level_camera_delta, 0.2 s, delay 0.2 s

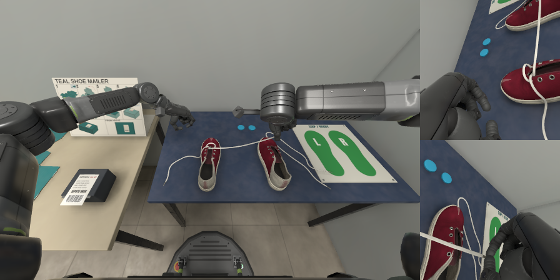R 243 368 336, 34 93 -15, 40 0 92, 0, tips 17 39 107, 19 51 109, 7 44 68, -10 41 60, -21 40 54. L -116 452 460, 4 100 -7, -88 0 -47, 5, tips 17 -32 106, 18 -62 108, 6 -43 74, -10 -40 66, -21 -39 60. Base. Head 0 46. Camera 603, 0 75 66, 100 0 0

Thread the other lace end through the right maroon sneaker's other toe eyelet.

R500500500t501504498i501496497m500500500r500500500l500500500 L500500500500500500501t500500500i500500500m500500499r500500500l500500500 B500500500
